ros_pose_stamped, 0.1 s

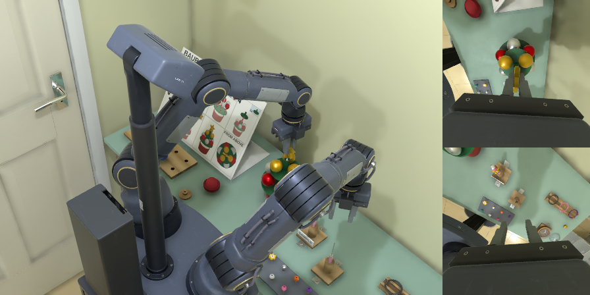R 395 -254 281, 0 1 -100, 60 -80 -1, 40. L 498 38 243, 0 0 -100, 99 -17 0, 10. Base. Camera -499 -784 1497, 47 54 -70, 76 -65 2
right_pose: {position: {x: 0.3954, y: -0.2541, z: 0.2809}, orientation: {x: -0.949, y: -0.314, z: 0.000, w: 0.003}}
right_gripper: {position: 0.0399}
left_pose: {position: {x: 0.4981, y: 0.0376, z: 0.2433}, orientation: {x: 0.763, y: 0.646, z: 0.001, w: 0.002}}
left_gripper: {position: 0.0097}
base: {forward: 0.0000, left: 0.0000, turn_left: 0.000}

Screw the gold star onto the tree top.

right_pose: {position: {x: 0.3956, y: -0.2541, z: 0.2808}, orientation: {x: -0.949, y: -0.314, z: 0.000, w: 0.002}}
left_pose: {position: {x: 0.4976, y: 0.0388, z: 0.2341}, orientation: {x: 0.763, y: 0.646, z: 0.001, w: 0.002}}
left_gripper: {position: 0.0000}
base: {forward: 0.0001, left: 0.0000, turn_left: 0.000}
